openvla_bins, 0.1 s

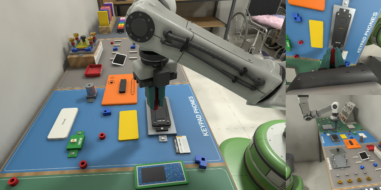R 33 18 467, 4 79 61, 93 -26 27, 15. Base. Camera 1208, -4 -79 -61

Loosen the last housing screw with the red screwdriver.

128 126 127 128 128 128 0 128 128 128
